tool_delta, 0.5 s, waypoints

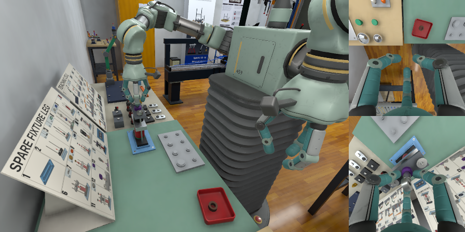R -139 295 611, 0 100 0, -75 0 -66, 31, tips 0 -24 147, 21 11 146, -20 12 146. L 217 214 236, 0 100 0, -79 0 61, 29, tips 0 23 146, 20 -11 146, -20 -11 146. Base. Camera 505, 2 51 86, 100 -4 0

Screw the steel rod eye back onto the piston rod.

R500500500500500500491t500505499i494497498m506497498 L500500500500500501499t500499500i500500500m501501500 B500500500
